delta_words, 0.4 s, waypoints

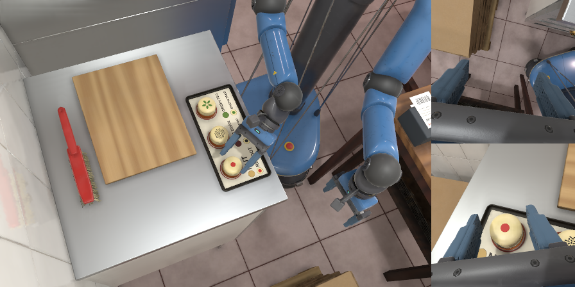R 157 1014 363, -54 60 -59, -74 1 68, 65. L 436 1004 242, -5 99 -12, -41 9 91, 94. Base. Camera 1986, 9 92 37, 99 -10 0

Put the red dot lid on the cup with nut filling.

R right 5 up 75 away 37 tipaway 0 open 29 L right 0
